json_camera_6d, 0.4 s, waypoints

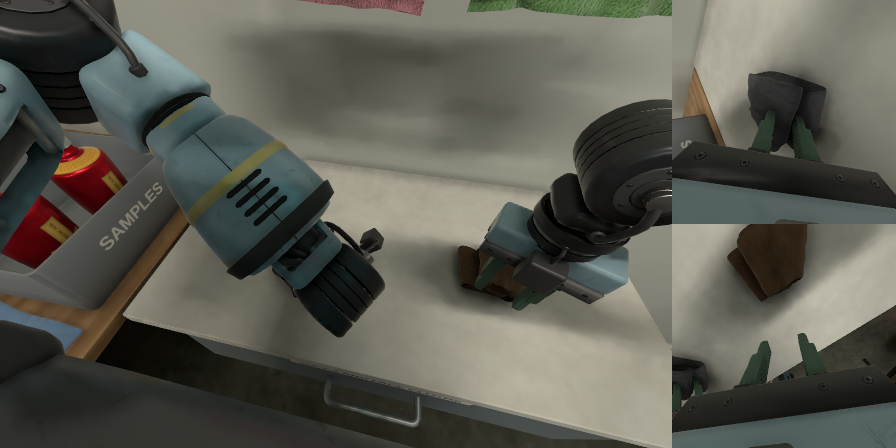R 226 90 346, 0 64 76, 80 46 -39, 39. L -50 75 460, -25 5 97, 35 94 5, 25. Base. Head 12 50. Camera 1219, 0 -64 -77
{"right": {"position": [0.226, 0.090, 0.346], "rotation": [0.604, -0.611, 0.512, 0.797, 0.460, -0.391], "gripper": 0.039}, "left": {"position": [-0.050, 0.075, 0.460], "rotation": [0.901, -0.351, 0.255, 0.351, 0.935, 0.045], "gripper": 0.025}, "base": [0.000, 0.000, 0.000], "head": [0.208, 0.873]}

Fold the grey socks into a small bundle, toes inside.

{"right": {"position": [0.226, 0.090, 0.346], "rotation": [0.604, -0.611, 0.512, 0.797, 0.460, -0.391], "gripper": 0.039}, "left": {"position": [-0.049, 0.071, 0.451], "rotation": [0.899, -0.355, 0.257, 0.357, 0.933, 0.039], "gripper": 0.025}, "base": [0.000, 0.000, 0.000], "head": [0.211, 0.872]}
